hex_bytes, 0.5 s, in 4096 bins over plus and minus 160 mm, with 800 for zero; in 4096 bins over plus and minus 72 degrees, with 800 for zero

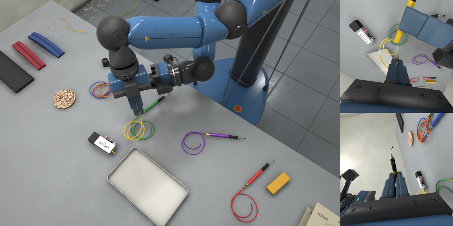R -134 585 412, -98 11 -19, 10 99 2, 9. L -106 570 321, 11 94 -31, 94 0 33, 5. Camera 1518, -2 88 48, 100 3 0

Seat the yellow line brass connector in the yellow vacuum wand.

7F98007FC800800800FED8E874B7B18427EF8C2FFF
